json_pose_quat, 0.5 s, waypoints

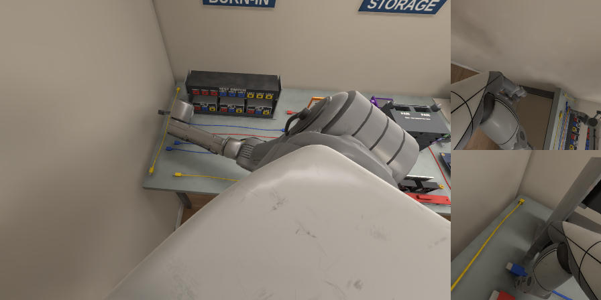R 679 -356 15, 15 12 -98, 61 -79 0, 12, tips 15 31 134, 17 70 136, 6 47 80, -11 44 72. L 206 228 50, 33 -93 15, -67 -11 74, 104, tips 9 10 133, 25 -112 135, 6 -113 135, -11 -113 131. Base. Head -47 59. Camera 100 -49 751, 36 -38 -85, -73 -69 0
{"right": {"position": [0.679, -0.356, 0.015], "rotation": [0.032, -0.942, -0.320, -0.089], "gripper": 0.012, "thumb": [0.015, 0.031, 0.134], "index": [0.017, 0.070, 0.136], "middle": [0.006, 0.047, 0.080], "ring": [-0.011, 0.044, 0.072]}, "left": {"position": [0.206, 0.228, 0.050], "rotation": [0.654, 0.638, -0.126, 0.385], "gripper": 0.104, "thumb": [0.009, 0.010, 0.133], "index": [0.025, -0.112, 0.135], "middle": [0.006, -0.113, 0.135], "ring": [-0.011, -0.113, 0.131]}, "base": [0.000, 0.000, 0.000], "head": [-0.814, 1.022]}

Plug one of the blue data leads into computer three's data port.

{"right": {"position": [0.679, -0.356, 0.009], "rotation": [0.031, -0.943, -0.320, -0.091], "gripper": 0.010, "thumb": [0.015, 0.033, 0.134], "index": [0.017, 0.068, 0.136], "ring": [-0.011, 0.043, 0.071]}, "left": {"position": [0.206, 0.228, 0.051]}}
